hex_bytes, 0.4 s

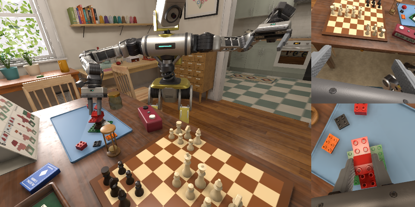R -317 325 609, -4 92 -40, -99 0 10, 31. L 438 76 637, -63 61 -49, -59 5 81, 110. Base. Camera 428, -3 43 90, 100 6 0

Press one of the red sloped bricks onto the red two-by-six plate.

7A580289C80D7E1805CF8800800800800800800000800800800
